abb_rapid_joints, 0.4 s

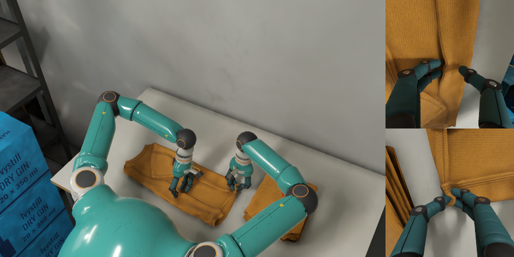R joints 119 51 -83 94 104 -81 -23, 513 -56 28, -9 9 -99, -1 100 9, 0, tips 0 -5 145, 12 10 147, -12 12 145. L joints 123 62 -89 120 -69 79 -99, 375 104 30, -23 0 -97, -97 0 23, 34, tips 0 26 145, 12 -25 147, -12 -25 147. Torso joints 352. Camera -362 -589 1327, 55 46 -70, 60 -80 -5
T_ROB_R: MoveAbsJ [119.4,51.1,-83.3,93.8,103.7,-80.6,-23.3], vmax, fine, tool0;
T_ROB_R: g_MoveTo 0.0;
T_ROB_R: Set_thumb [0.0,-5.5,144.7];
T_ROB_R: Set_index [11.5,9.6,147.2];
T_ROB_R: Set_middle [-11.5,12.4,145.3];
T_ROB_L: MoveAbsJ [123.2,62.0,-88.8,120.4,-69.3,79.1,-99.1], vmax, fine, tool0;
T_ROB_L: g_MoveTo 33.9;
T_ROB_L: Set_thumb [0.0,25.9,145.4];
T_ROB_L: Set_index [11.5,-25.3,146.6];
T_ROB_L: Set_middle [-11.5,-25.0,146.8];
Set_torso [352.1];

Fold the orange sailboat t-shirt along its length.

T_ROB_R: MoveAbsJ [119.4,51.0,-83.3,93.7,103.6,-80.7,-23.3], vmax, fine, tool0;
T_ROB_R: Set_thumb [0.0,21.9,126.9];
T_ROB_R: Set_index [11.5,-16.0,133.6];
T_ROB_R: Set_middle [-11.5,-8.0,135.6];
T_ROB_L: MoveAbsJ [124.8,63.0,-90.2,127.4,-77.1,75.6,-91.8], vmax, fine, tool0;
T_ROB_L: g_MoveTo 33.6;
T_ROB_L: Set_thumb [0.0,25.2,145.7];
T_ROB_L: Set_index [11.5,-24.7,146.8];
T_ROB_L: Set_middle [-11.5,-24.6,146.7];
